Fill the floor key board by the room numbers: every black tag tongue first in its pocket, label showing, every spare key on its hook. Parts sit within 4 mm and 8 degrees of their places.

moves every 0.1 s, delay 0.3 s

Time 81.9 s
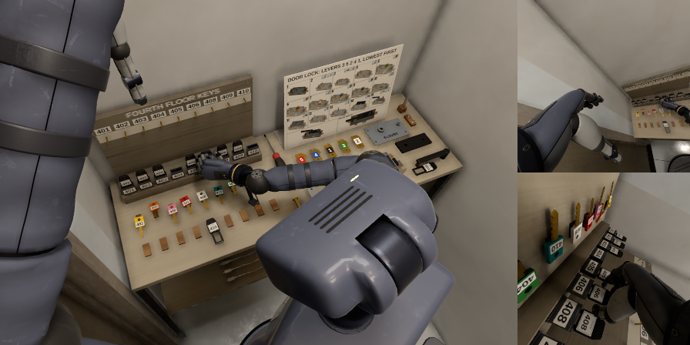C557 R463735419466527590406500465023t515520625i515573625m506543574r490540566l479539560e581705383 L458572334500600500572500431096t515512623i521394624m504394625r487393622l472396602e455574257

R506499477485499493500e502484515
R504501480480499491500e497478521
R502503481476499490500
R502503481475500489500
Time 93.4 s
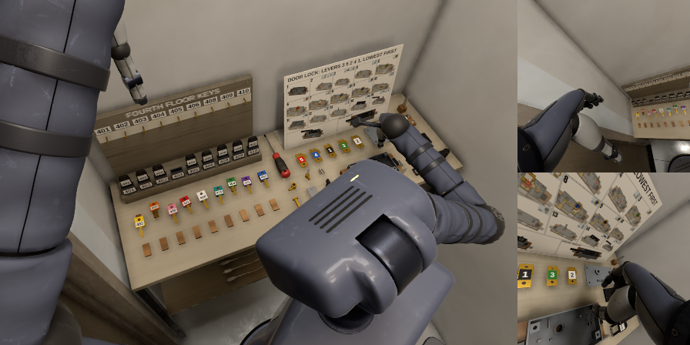C557 R608732435508600504535493593023t515520624i515573625m507543574r490540566l479539559e633695338 L458572334500600500572500431096t515512623i521394624m504394625r487393622l472396602e456574258

R538503481507520507500e492512468
R539504480507521507500e490513470
R539504480506521507500e489511474
R538505481505521508500e489510479
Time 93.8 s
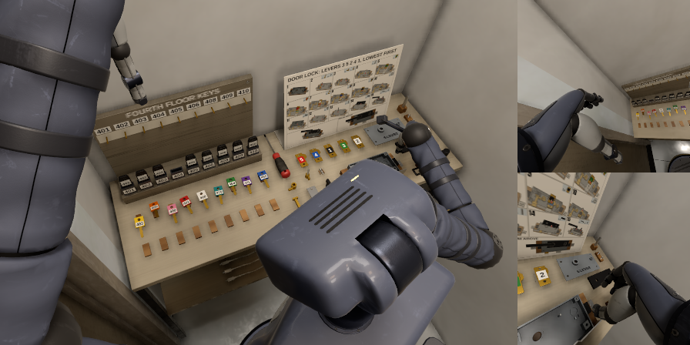C557 R624733428498599513563491577023t515520624i515573625m507543574r490540566l479539559e630701325 L458572334500600500572500431096t515512623i521394624m504394625r487393622l472396602e455574258

R538504481505520508500e490509483
R535504482504519508500e491508487
R531503484503517507500e493506491
R522502489502513505500
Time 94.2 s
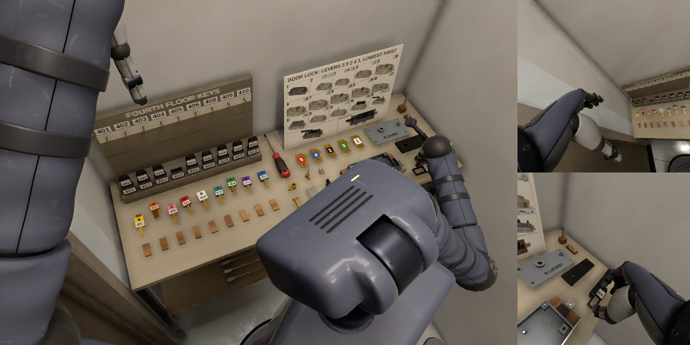C557 R640735420492597523584494553023t515520624i515573625m507543574r490540566l479539559e626705315 L458572334500600500572500431096t515512623i521394624m504394625r487393622l472396602e455574257

R514502493501508503500
R506500497
R502500499500501500500
R500500500
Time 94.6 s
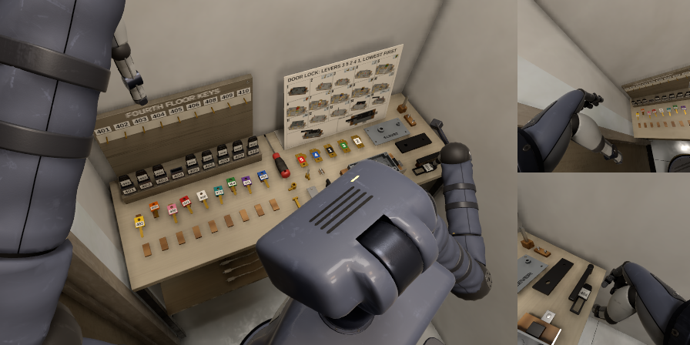C557 R650736415489595529593500536023t515520624i515573625m507543574r490540566l479539559e623707312 L458572334500600500572500431096t515512623i521394624m504394625r487393622l472396602e455574258

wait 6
Ri500501500
Rt500493501i500509501
Rt500482501i500520501
Rt500473500i500527499
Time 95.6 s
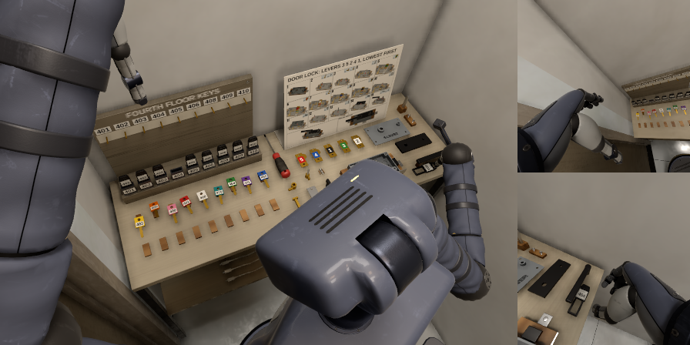C557 R651736414490595529594500535023t515520624i515573625m507543574r490540566l479539559e623707312 L458572334500600500572500431096t515512623i521394624m504394625r487393622l472396602e455574258

Rt500474498i500523497
hold
hold
hold
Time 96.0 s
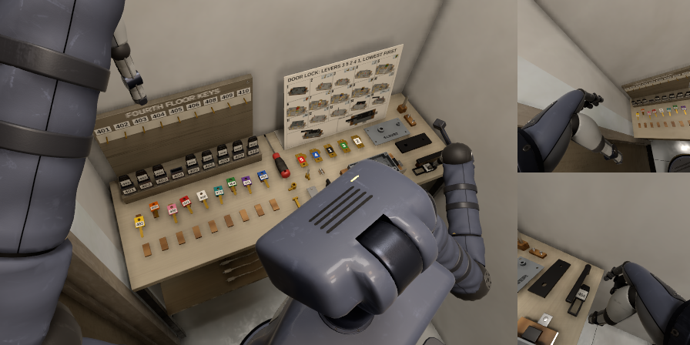C557 R651736414490595529594500535062t515495625i515600625m507543574r490540566l479539559e623707312 L458572334500600500572500431096t515512623i521394624m504394625r487393622l472396602e455574258

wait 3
Rt500513502i500486502
Rt500516500i500483498
Rt500514498i500485496
Rt500510493i500488486
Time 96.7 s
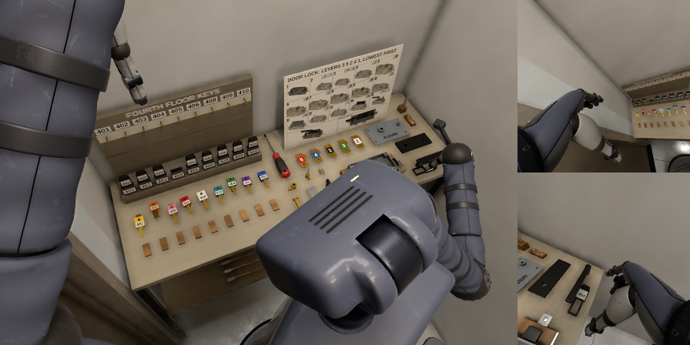C557 R651736414490595529594500535071t515488623i515605624m507543574r490540566l479539559e623707312 L458572334500600500572500431096t515512623i521394624m504394625r487393622l472396602e455574258

Rt501511487i501489485
Rt501510485i501490488
Rt501511489i501490495
Rt501512494i501490499
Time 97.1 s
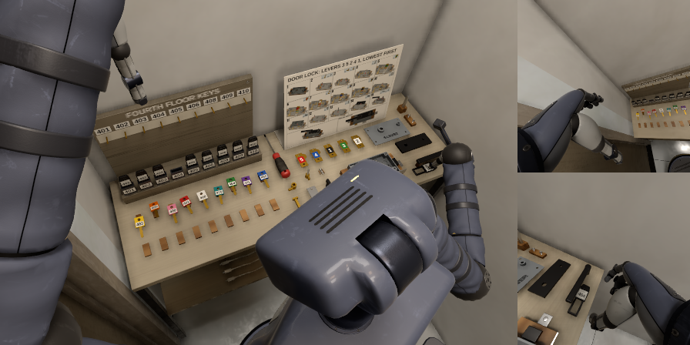C557 R651736414490595529594500535041t515507620i515582616m507543574r490540566l479539559e623707312 L458572334500600500572500431096t515512623i521394624m504394625r487393622l472396602e455574258

Rt501510498i502488500
Rt501510499i501495500
Ri501495500
Rt501505500i500498500
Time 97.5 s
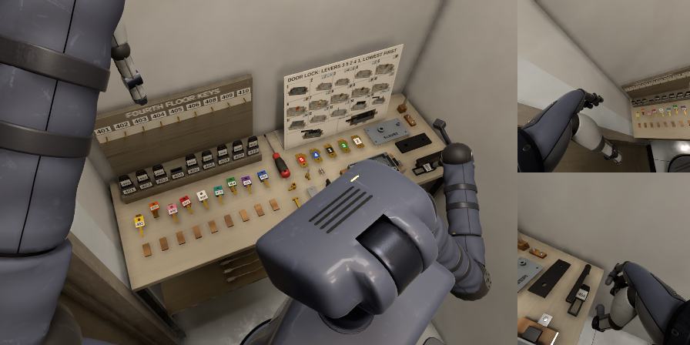C557 R651736414490595529594500535020t517522607i517569608m507543574r490540566l479539559e623707312 L458572334500600500572500431096t515512623i521394624m504394625r487393622l472396602e455574258

Rt500497500
Rt500498499i501496498m500500498r500500499l500500499
Rt500501500i500499500m499500500r499500500l500500501
Rt500502499i500498499m500500499r500500499l501500500
